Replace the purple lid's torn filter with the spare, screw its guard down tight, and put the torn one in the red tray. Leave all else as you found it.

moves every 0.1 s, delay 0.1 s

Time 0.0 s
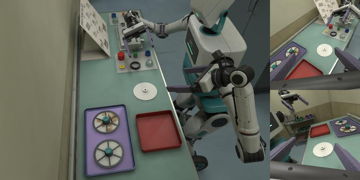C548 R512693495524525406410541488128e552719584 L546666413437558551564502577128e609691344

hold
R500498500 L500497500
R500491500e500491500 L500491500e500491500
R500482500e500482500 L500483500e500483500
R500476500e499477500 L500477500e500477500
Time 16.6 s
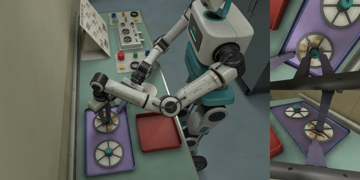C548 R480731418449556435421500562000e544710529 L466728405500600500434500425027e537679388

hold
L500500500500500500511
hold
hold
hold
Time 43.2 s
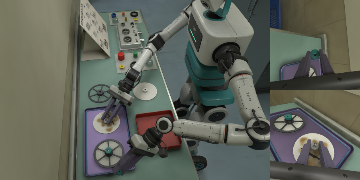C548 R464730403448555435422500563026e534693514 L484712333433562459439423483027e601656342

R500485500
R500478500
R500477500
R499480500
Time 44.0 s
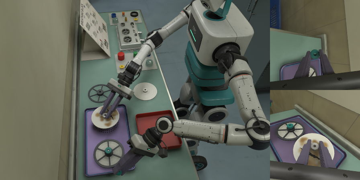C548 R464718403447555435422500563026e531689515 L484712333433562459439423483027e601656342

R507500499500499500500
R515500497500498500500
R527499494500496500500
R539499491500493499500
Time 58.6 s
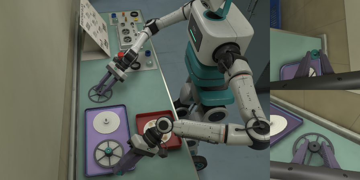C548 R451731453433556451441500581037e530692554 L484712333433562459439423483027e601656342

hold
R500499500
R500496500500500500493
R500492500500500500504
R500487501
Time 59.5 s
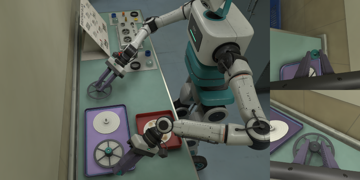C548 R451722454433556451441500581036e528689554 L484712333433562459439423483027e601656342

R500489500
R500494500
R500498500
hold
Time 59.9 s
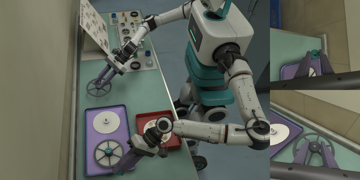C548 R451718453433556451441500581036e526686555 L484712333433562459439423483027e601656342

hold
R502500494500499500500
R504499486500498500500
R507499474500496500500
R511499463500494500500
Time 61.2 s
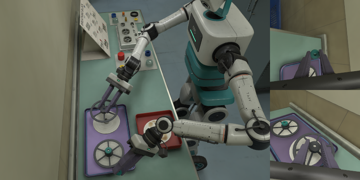C548 R463717409446557438424500565036e525681522 L484712333433562459439423483027e601656342

R503516491
R501514497
R501508500
R500503501
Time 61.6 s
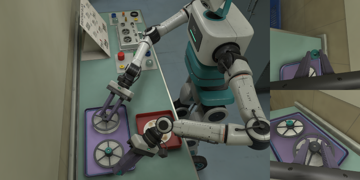C548 R465723403448556435422500563036e527683517 L484712333433562459439423483027e601656342

hold
hold
R500502500
R500505500
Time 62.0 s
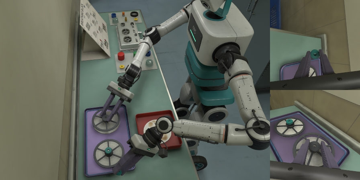C548 R465723403448556435422500563036e527683517 L484712333433562459439423483027e601656342

R500508500
R500510500
R500510500
R500509500500500500520
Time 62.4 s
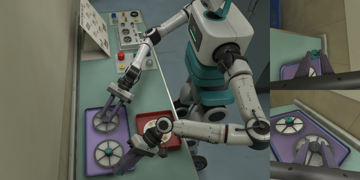C548 R464727403448556435422500563037e528685516 L484712333433562459439423483027e601656342

hold
R500504501
hold
hold
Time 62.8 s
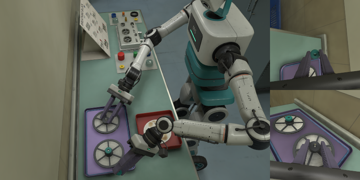C548 R465728403448555435422500563036e529686516 L484712333433562459439423483027e601656342

hold
hold
hold
hold
R500498499
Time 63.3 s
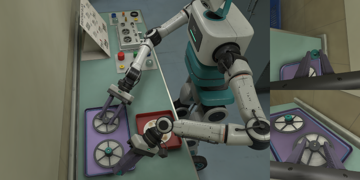C548 R464729404448556435422500563057e529686516 L484712333433562459439423483027e601656342

R500496499500500500476
hold
hold
hold
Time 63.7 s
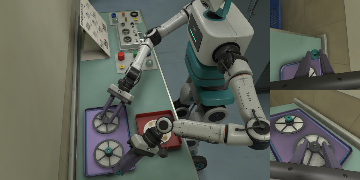C548 R465728403448556435422500563037e528685516 L484712333433562459439423483027e601656342

R500500500500500500494
hold
R500500500500500500494
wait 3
R500500501
R500501501
R500502500
R500503500
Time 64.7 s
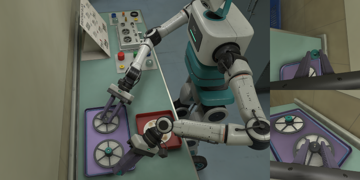C548 R465728403448556435422500563036e528685516 L484712333433562459439423483027e601656342

R500504500
hold
hold
hold
R500504501501504499500
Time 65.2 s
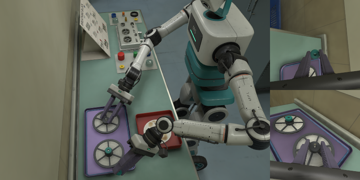C548 R465728403448555435422500563036e529686516 L484712333433562459439423483027e601656342

R500504501501508499500
R500504501501510500500e504500490
R499504501500511500500e502496490
R499503501500510499500e502496490
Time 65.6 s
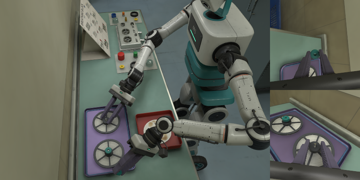C548 R465728404442556441428500570036e530686514 L484712333433562459439423483027e601656342

R499503501500508499500
hold
R500503500
hold
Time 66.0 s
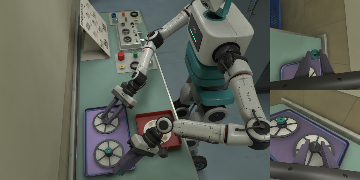C548 R464729404436556447436500577036e531685511 L484712333433562459439423483027e601656342

hold
R500502500e497495500
R500501500500501499520e496492500
hold
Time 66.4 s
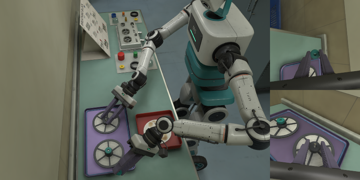C548 R464729404436556447437500577036e530684511 L484712333433562459439423483027e601656342

hold
R501499500500500500500
hold
hold
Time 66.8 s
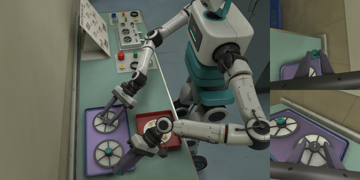C548 R464729404436556448437500578056e530683511 L484712333433562459439423483027e601656342

hold
R502495502 L498501505501499499500
R505490505500499500460e493494510 L496501511503498497500
R512483510500496500460e488492521 L494503521506496495500
R520480517500493500460e486494532 L492504530508494492500
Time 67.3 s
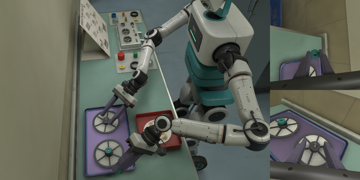C548 R466725405436556447436500577056e527681516 L483712336436565460437425479027e597662342

R527487525500489500500e486498544 L489505538510493490500
R529498530500487500460 L488505543511492489500e451533518
R522512525500489499474 L488505545511492488500
R513521515500493499500 L488504544511492488500
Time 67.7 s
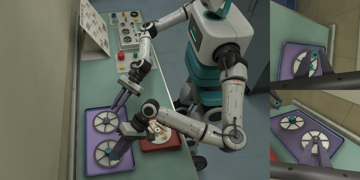C548 R477721416445556438425500566016e523682534 L478714353451580465430440461027e577677350

R506523506 L489506544512492489500
R502520502501499500500 L489505544512492489500
R501515500 L489504545511492489500
R500509500 L488504545511492489500
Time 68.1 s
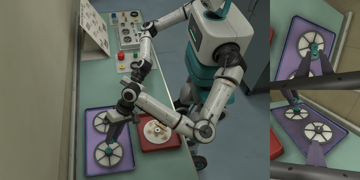C548 R480730419448556435422500562000e525686536 L474716371468591474427459445027e561681360

L488504544512492489500
L488503544512493489500
L488503544511493490500
L489504541510493491500
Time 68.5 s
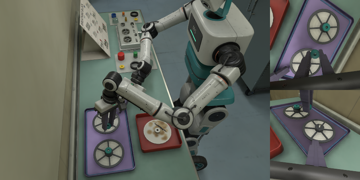C548 R480731418448556435422500562000e525687536 L470718390487598488429482432027e544679376

L492507530508494493500
R500503500 L495511519506496495500
L497513510
L498512504
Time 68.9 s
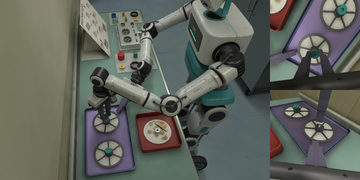C548 R480731418448556435422500562000e525687536 L466721405500600500434500424027e536677388

L500508500
hold
hold
hold
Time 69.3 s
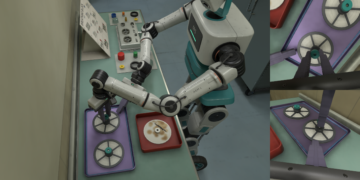C548 R480731418448556435422500562000e525687536 L466724405500600500434500425027e536678388

L499502499
L499505499
R499503501 L499506500
L500506500
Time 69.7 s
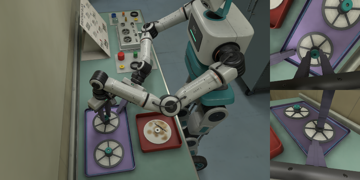C548 R480731418448556435422500562000e525687536 L466725405500600500434500424027e536678388

L500506500
L500506499500502500500
L500504500500514500500
L500502500500527500500
